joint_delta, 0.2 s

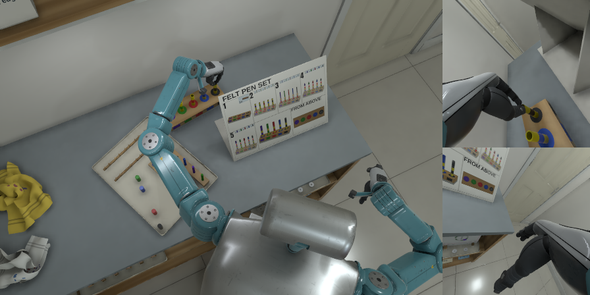R joints 68 43 -39 140 49 -114 64, 463 -193 137, 0 1 -100, 100 0 0, 96, tips 15 -12 123, 21 106 124, 4 106 125. L joints 89 62 -60 67 93 -65 -26, 644 453 124, 4 -2 -100, -90 42 -5, 0, tips 15 -37 124, 16 -57 125, 7 -45 63. Torso joints 178. Base. Camera -74 121 1384, 35 15 -93, 40 -92 0

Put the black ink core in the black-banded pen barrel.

L499500500500500501500500t500501500i500499500m500500500
